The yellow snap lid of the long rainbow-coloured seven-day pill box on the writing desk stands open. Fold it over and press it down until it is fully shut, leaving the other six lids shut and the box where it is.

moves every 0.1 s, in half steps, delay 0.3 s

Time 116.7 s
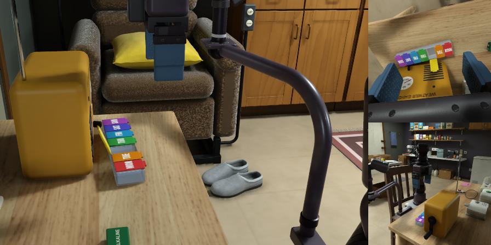C525 R493542392500600500519500402094e550504343

hold
R494506499502508504500
R484516498507520511500
R474526496511530515500
R470534495514538519500
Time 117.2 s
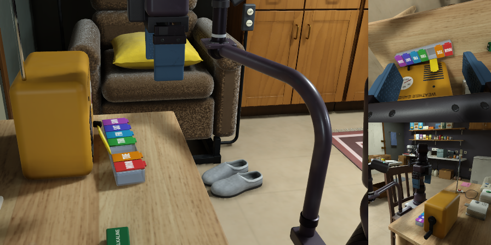C525 R493543392499600500518500402094e550504343

R470540495516542522500
R474542498514542521500
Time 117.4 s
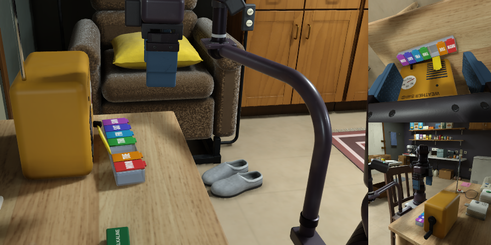C525 R491545392495600504508504400094e550504343

R478540498514540519500
R482536498514538517500
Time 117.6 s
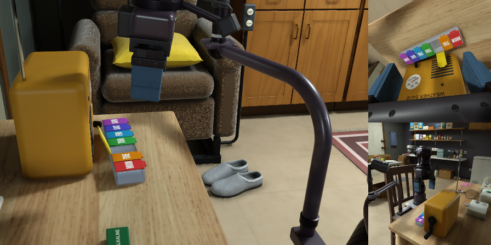C525 R487549392488599511492510401094e552504341

R488532499511530515500
R492524499507522513500
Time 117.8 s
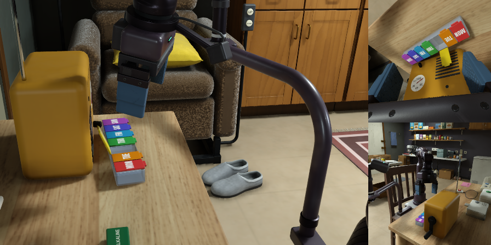C525 R485554391483597519475514404094e554504339

R494512499503514508500
R498504500
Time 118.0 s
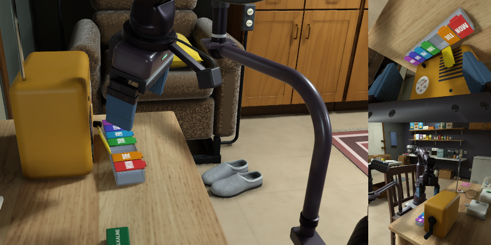C525 R483558391480594526461517409094e555504338

hold
hold
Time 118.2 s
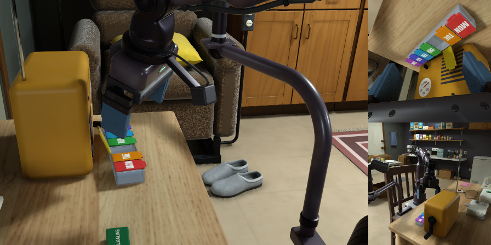C525 R482560391478593530454517413094e556504337

R500502500
R498514502502500498500
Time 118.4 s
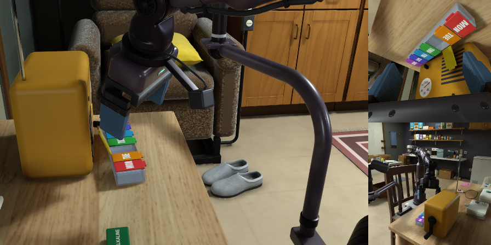C525 R482561391478593530453517413094e556504337

R494526503
R489532507
R489532509
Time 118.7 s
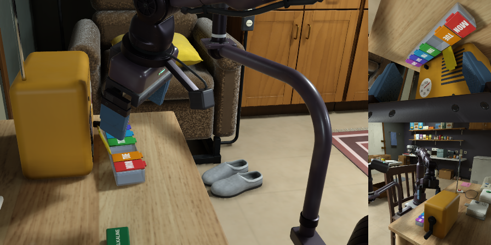C525 R482561391478593530453517413094e556504337

R493524511
R495516514
